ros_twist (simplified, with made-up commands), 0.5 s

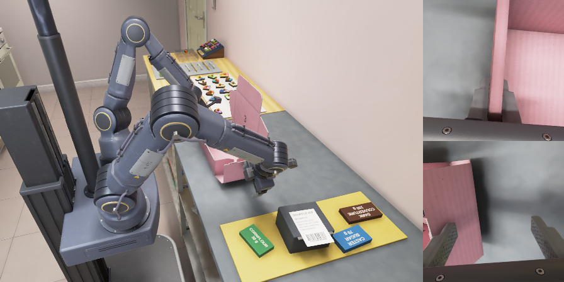R 473 -196 71, 1 54 -84, 0 -84 -54, 90. L 470 176 23, 43 0 -90, -1 -100 0, 9. Base. Camera 135 -818 708, 25 79 -56, 95 -31 0

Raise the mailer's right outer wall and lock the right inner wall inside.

right_twist: {linear: {x: 0.001, y: 0.122, z: 0.012}, angular: {x: 0.51, y: 0.00, z: 0.01}}
right_gripper: {position: 0.090}
left_twist: {linear: {x: 0.000, y: 0.000, z: 0.000}, angular: {x: 0.00, y: 0.00, z: 0.00}}
left_gripper: {position: 0.007}
cmd_vel: {linear: {x: 0.000, y: 0.000}, angular: {z: 0.000}}
